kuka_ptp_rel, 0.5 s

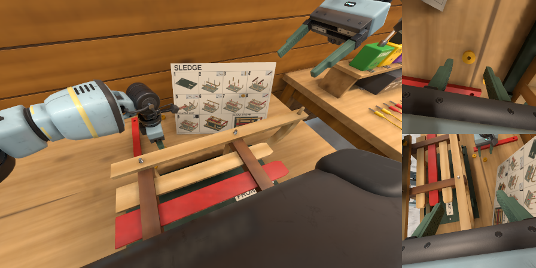R joints 153 78 -101 96 -38 93 119, 430 -356 370, -1 71 -71, 100 1 0, 96. L joints 118 11 -102 79 -88 79 -22, 541 21 68, -1 0 -100, -100 0 1, 56. Torso joints 379. Base. Head -20 52. Camera 195 -26 514, 58 -21 -79, -34 -94 0

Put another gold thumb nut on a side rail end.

R: PTP_REL {A1 -0.15, A2 0.05, A3 -0.10, A4 0.07, A5 -0.05, A6 -0.12, A7 -0.11}
L: PTP_REL {A1 -2.23, A2 -0.31, A3 -2.47, A4 -0.99, A5 -1.36, A6 -3.91, A7 -0.28}
SET_torso({t1 1.1})
